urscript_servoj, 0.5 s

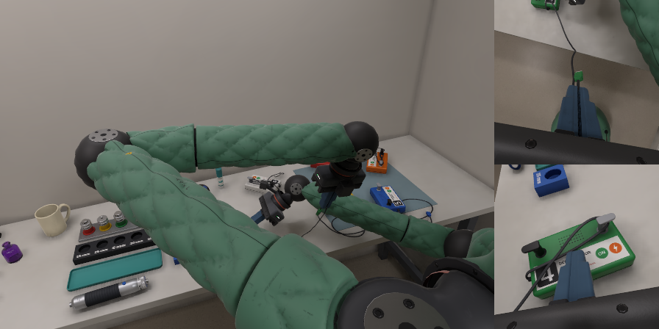R joints 40 9 -50 84 70 -58 139, 790 231 43, 7 82 -57, 100 -9 0, 0. L joints 97 37 -98 135 77 -96 -80, 552 76 275, 26 18 -95, 4 -98 -17, 1. Torso joints 733. Camera -66 406 845, 82 -18 -54, -26 -96 -8
servoj([0.6909, 0.1625, -0.8806, 1.4716, 1.2143, -1.0172, 2.4187]) # right
rq_move(255) # right
servoj([1.6925, 0.6371, -1.7037, 2.3641, 1.3509, -1.6800, -1.4035]) # left
rq_move(253) # left
set_torso([0.733])

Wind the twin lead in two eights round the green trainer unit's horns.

servoj([0.6914, 0.1612, -0.8882, 1.4628, 1.2060, -1.0221, 2.4228]) # right
servoj([1.6848, 0.6373, -1.7095, 2.3643, 1.3386, -1.6762, -1.4030]) # left
rq_move(255) # left
